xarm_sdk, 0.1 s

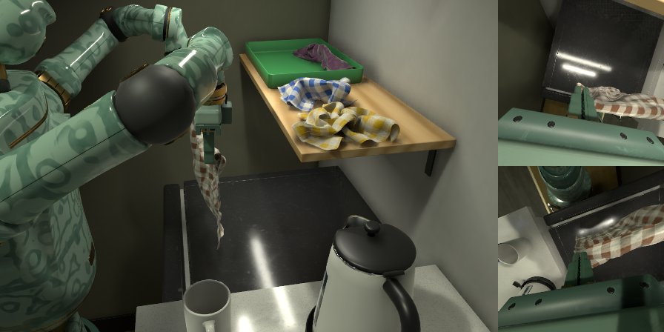R 423 -13 285, -4 2 -100, 14 99 1, 2. L 439 220 307, 32 -1 -95, 0 -100 1, 2. Base. Camera 348 -768 679, 18 86 -48, 98 -21 -1
right.set_servo_cartesian([422.9, -13.0, 285.3, 179.3, -2.4, 171.9])
right.set_gripper_position(14)
left.set_servo_cartesian([438.7, 220.1, 307.4, 179.5, -18.8, 0.3])
left.set_gripper_position(18)
base.move(0.0, 0.0, 0.0)

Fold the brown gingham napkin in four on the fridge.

right.set_servo_cartesian([421.8, -7.9, 258.0, 179.6, -3.2, 171.7])
right.set_gripper_position(7)
left.set_servo_cartesian([436.3, 227.0, 291.0, 179.9, -19.4, 0.2])
left.set_gripper_position(15)
base.move(0.2, 0.0, 0.0)
